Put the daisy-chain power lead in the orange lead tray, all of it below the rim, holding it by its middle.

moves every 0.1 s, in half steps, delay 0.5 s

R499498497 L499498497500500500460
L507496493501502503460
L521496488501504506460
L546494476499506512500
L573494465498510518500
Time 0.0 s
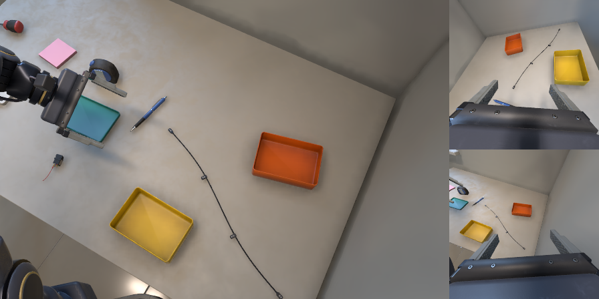C565 R524631245520562576598483488110e464570144 L445676344580559487463531412110e409582302

L590494457499512523464
L597500455499514526500
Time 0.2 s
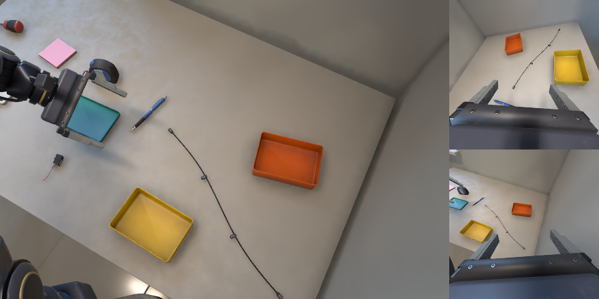C565 R525631245520562576598483488110e464570144 L445676344579560487462530412110e409582301

L598506453499514526500
L599510454499514526500
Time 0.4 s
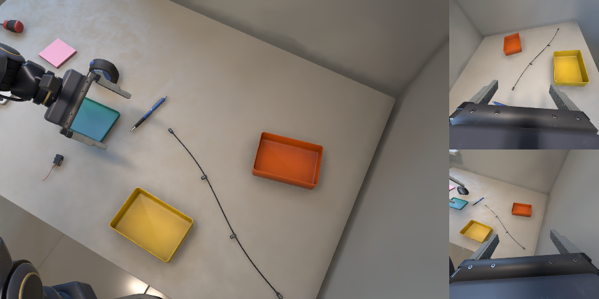C565 R525631245520562576598483488110e464570144 L449676342577562485460529413098e410580299

L598518453499514526500
L597526455499514526500
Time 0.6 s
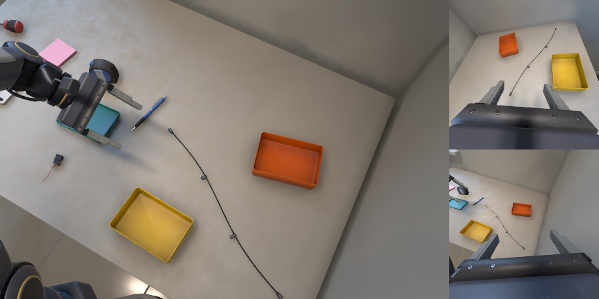C565 R525631245520562576598483488110e464570144 L459676338571568481453525415069e412578296

L591536456499512526500
L579542459500512524500
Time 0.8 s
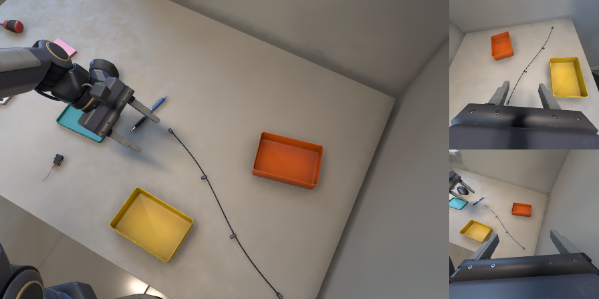C565 R525631245520562576598483488110e464570144 L469676333563575477447519417062e414577294

L562542463501510520500
L539534476501506513500
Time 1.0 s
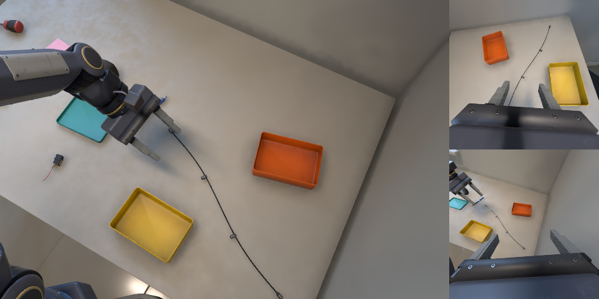C565 R525631245520562576598483488110e464570144 L479678328554580474441514420062e417577295

L517520485500504507500
L505508493
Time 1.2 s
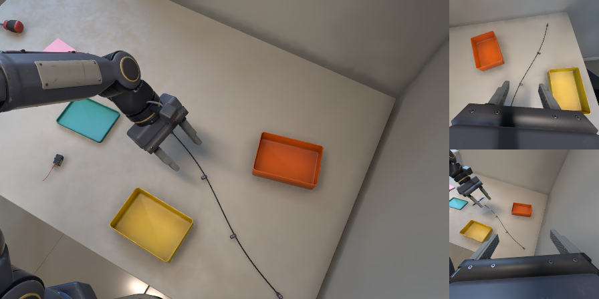C565 R525631245520562576598483488110e464570144 L489682324545585471436508423062e422580299

hold
hold
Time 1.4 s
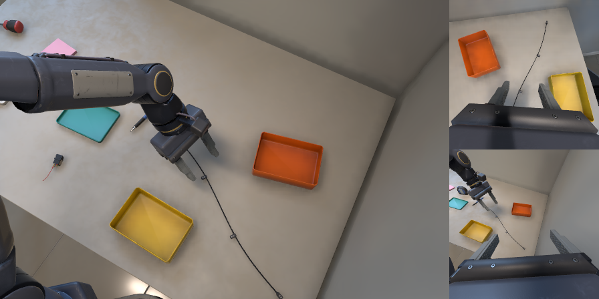C565 R525631245520562576598483488110e464570144 L497687320536588470433502426062e428583302

hold
hold
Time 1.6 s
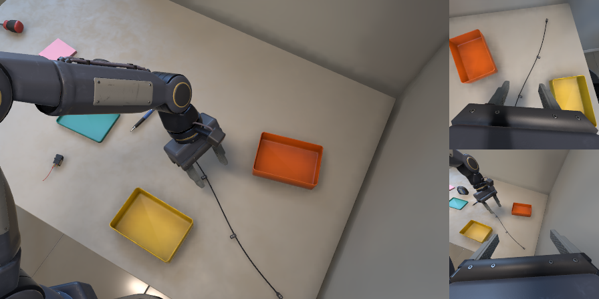C565 R525631245520562576598483488110e464570144 L499690318533589469431500427062e431584303

L497496498
hold
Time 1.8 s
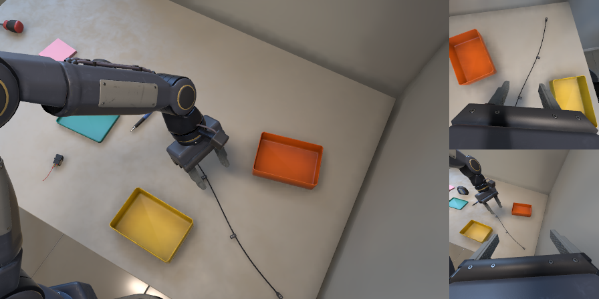C565 R525631245520562576598483488110e464570144 L499690318533589469431500427062e432584304

hold
L499500497500500500460
L500508493500500500460
L502520487500500500460
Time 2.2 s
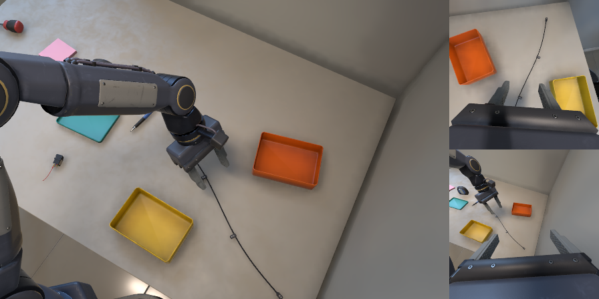C565 R525631245520562576598483488110e464570144 L499690318533589469431500427062e432584304

L506542477500500500460
L510558471500500500472
L513568467
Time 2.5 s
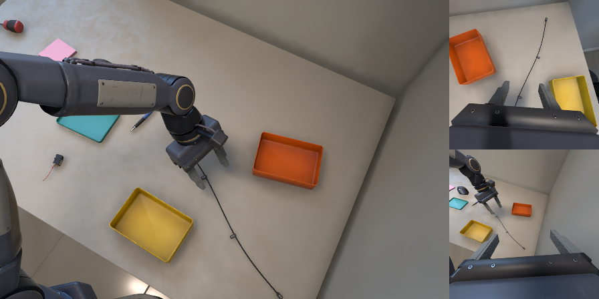C565 R525631245520562576598483488110e464570144 L499690318533589469431500427062e431584304

L514570469e529538532
L513566470
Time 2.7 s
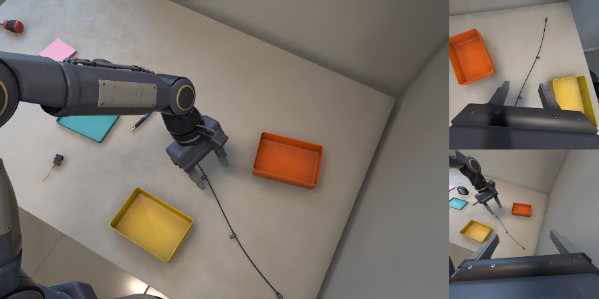C565 R525631245520562576598483488110e464570144 L499691317533589469431500427051e432585304

L511554476
L510542482
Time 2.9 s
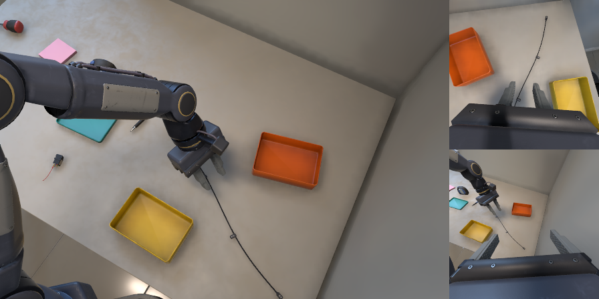C565 R525631245520562576598483488110e464570144 L500696315533589469431500427023e435587306

L506530487
L503516492
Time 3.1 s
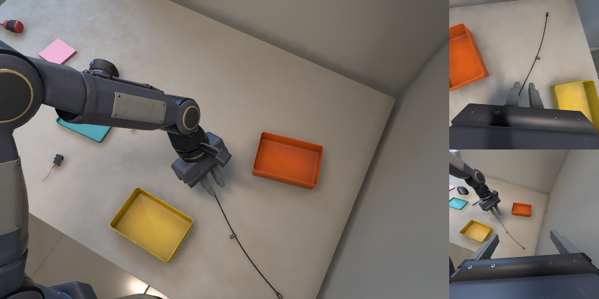C565 R525631245520562576598483488110e464570144 L501704312533589469431500427016e438591310

L501508496
L501504498
